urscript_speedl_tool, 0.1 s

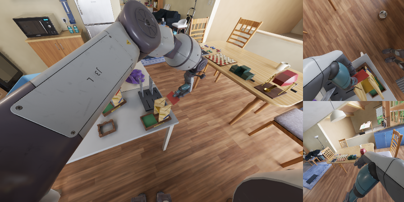R 570 123 255, -37 61 70, 90 5 43, 119, tips 21 -14 152, 30 130 154, 6 130 155. L 174 519 511, -75 61 -27, -55 -79 -25, 0, tips 22 -47 152, 30 -67 154, 6 -67 154. Base. Head -4 48. Camera 731, 0 75 67, 100 0 0

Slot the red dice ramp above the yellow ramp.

speedl(in_tool([0.000, 0.000, 0.000, 0.00, 0.00, 0.00]), a=5) # right
rq_move(0) # right
set_thumb([0.000, 0.000, 0.000]) # right
set_index([0.000, 0.000, 0.000]) # right
set_middle([0.000, 0.000, 0.000]) # right
speedl(in_tool([0.009, 0.009, 0.042, -0.17, 0.03, -0.10]), a=5) # left
rq_move(255) # left
set_thumb([0.000, 0.000, 0.000]) # left
set_index([0.000, 0.000, 0.000]) # left
set_middle([0.000, 0.000, 0.000]) # left
set_base([0.000, 0.000, 0.00])
set_head([0.00, 0.00])
